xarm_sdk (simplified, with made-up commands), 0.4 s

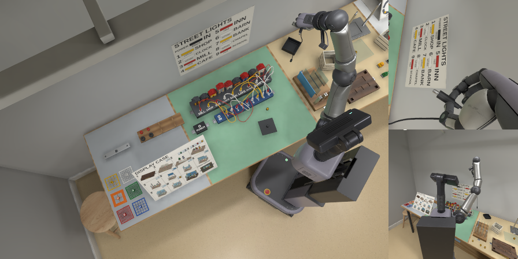R 409 -345 650, 8 -41 -91, 98 19 0, 1, tips 14 29 90, 16 46 91, 5 38 53, -8 36 47. Base. Camera 295 443 1687, 22 -17 -96, -82 -56 -9
arm.set_servo_cartesian([409.5, -344.6, 650.0, 179.8, 24.4, 100.8])
arm.set_gripper_position(11)
arm.move_thumb(14.2, 28.6, 90.0)
arm.move_index(15.7, 46.2, 91.4)
arm.move_middle(5.2, 38.3, 52.6)
arm.move_ring(-8.4, 36.0, 46.9)
base.move(0.0, 0.0, 0.0)

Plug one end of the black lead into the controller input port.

arm.set_servo_cartesian([383.0, -232.0, 647.3, 180.1, 0.0, 115.3])
arm.set_gripper_position(5)
arm.move_thumb(17.1, 48.7, 77.0)
arm.move_index(19.9, 27.2, 76.4)
arm.move_middle(5.2, 38.3, 52.8)
arm.move_ring(-8.4, 35.9, 47.0)
base.move(-0.1, 0.2, 0.0)
